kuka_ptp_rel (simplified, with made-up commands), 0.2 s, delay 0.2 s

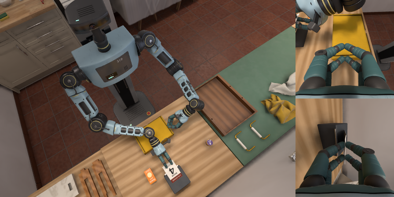R joints 48 8 -75 62 -24 -51 90, 684 -31 117, 94 0 -35, 35 1 94, 0, tips 18 -5 131, 19 8 131, -19 7 130, -19 -6 130. L joints 29 27 -22 80 83 -87 15, 504 118 139, -5 -77 -64, -100 6 0, 0, tips 18 6 130, 19 -7 130, -19 -6 130, -19 7 130. Torso joints 751. Base. Camera 671 -71 1104, -39 16 -91, 54 84 -8

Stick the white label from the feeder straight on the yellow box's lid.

R: PTP_REL {A1 -2.96, A2 3.87, A3 -1.28, A4 11.77, A5 -1.11, A6 -7.38, A7 -1.86}
L: PTP_REL {A1 -0.01, A2 0.03, A3 0.02, A4 0.06, A5 0.02, A6 -0.02, A7 0.03}
